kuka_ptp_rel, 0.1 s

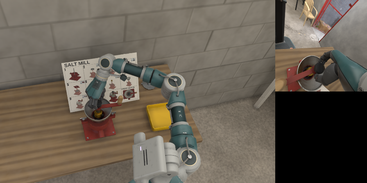R joints 96 37 -94 71 130 -84 -81, 571 -107 1008, 1 -1 -100, -38 92 -1, 41, tips 17 19 124, 24 75 125, 6 75 125, -10 42 57, -22 41 52. Torso joints 674. Base. Camera -87 302 2153, 42 -43 -80, -61 -78 10

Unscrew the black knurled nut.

PTP_REL {A1 1.15, A2 3.30, A3 -1.16, A4 5.99, A5 -4.12, A6 7.94, A7 12.67}
GRIP(46.7)
SET_little({little_x 0.9, little_y -2.3, little_z 1.6})
